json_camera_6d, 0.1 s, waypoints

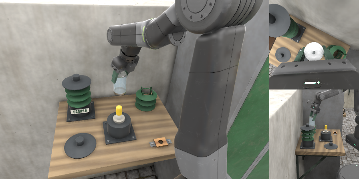R -66 -53 785, -30 62 72, 69 -38 62, 57. Camera 596, 6 -82 -56
{"arm": {"position": [-0.066, -0.053, 0.785], "rotation": [-0.657, -0.684, 0.316, 0.690, -0.378, 0.617], "gripper": 0.057}}

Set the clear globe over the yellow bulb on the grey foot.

{"arm": {"position": [-0.062, -0.051, 0.731], "rotation": [-0.733, -0.635, 0.244, 0.594, -0.422, 0.685], "gripper": 0.053}}
